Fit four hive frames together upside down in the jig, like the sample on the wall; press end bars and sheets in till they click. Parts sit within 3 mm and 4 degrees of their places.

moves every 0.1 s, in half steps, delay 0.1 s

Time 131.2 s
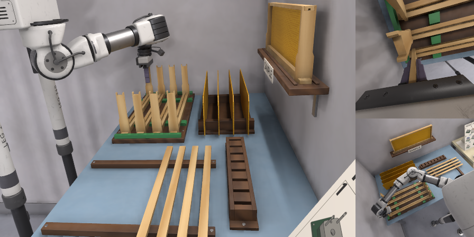C521 R457591608499600500488500401009e480522520

R500530500
R501532498
hold
hold
R501518498
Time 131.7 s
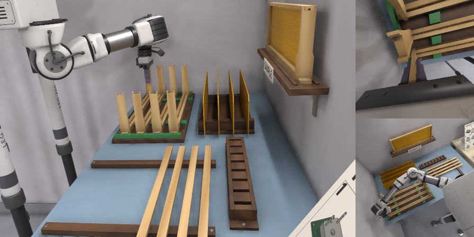C521 R457591608499600499488499401009e479524521

R501506498500500500516e500494500
R500504500
hold
hold
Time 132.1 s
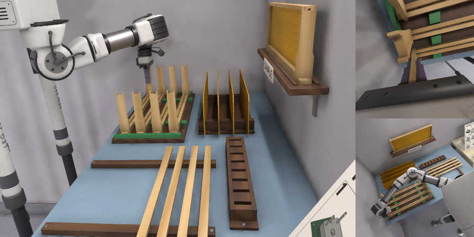C521 R457591608499600499488499401012e479523521

hold
hold
R500494500500500500496
R500472500
R500446500
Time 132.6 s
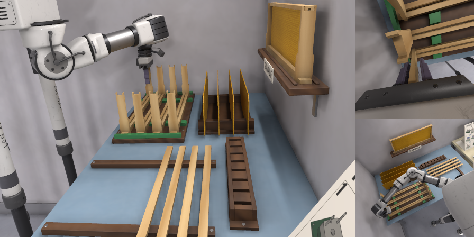C521 R457591608499600499488499401025e479523521

R500426500
R501418498e494456495
R511416488e499452484
R524426475500496500500e509460472
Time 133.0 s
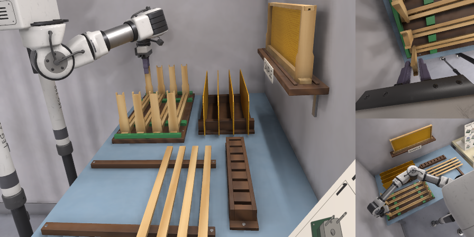C521 R458577608499600500488499401021e479516520

R535456461500482500500
R542488454498470499500
R548502451498464499500
R548504451499462502500
